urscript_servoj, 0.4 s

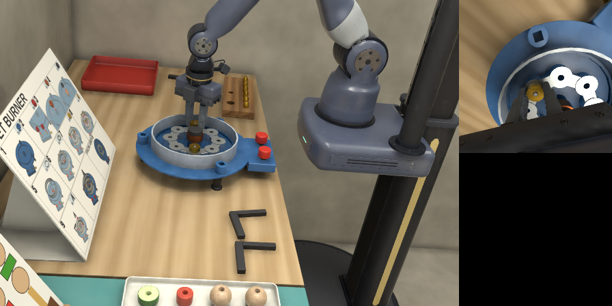R joints -4 42 101 0 37 126, 458 30 85, 0 0 -100, -85 53 0, 27. Torso joints 550. Base. Camera 486 1201 701, -9 -86 -51, -99 4 11
servoj([-0.0734, 0.7315, 1.7677, 0.0005, 0.6432, 2.2025])
rq_move(194)
set_torso([0.550])
set_base([0.000, 0.000, 0.0000])

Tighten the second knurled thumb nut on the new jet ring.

servoj([-0.0733, 0.7307, 1.7672, -0.0002, 0.6455, 2.2123])
rq_move(168)
set_base([0.000, 0.000, 0.0001])
